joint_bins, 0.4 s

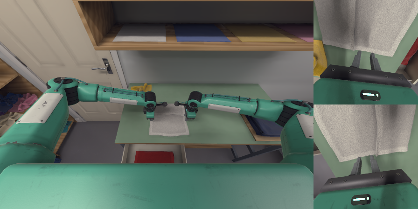R joints 67 47 -94 109 65 -74 -24, 517 -211 881, 6 0 -100, 100 0 6, 27. L joints 78 22 -107 100 70 -71 -6, 516 39 880, 6 0 -100, -100 0 -6, 28. Torso joints 743. Base. Head 0 52. Camera 131 -1 1526, 61 0 -79, 0 -100 0

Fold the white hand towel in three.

123 139 120 156 110 130 146 70 124 131 123 154 109 124 153 69 129 128 128 128 128 128
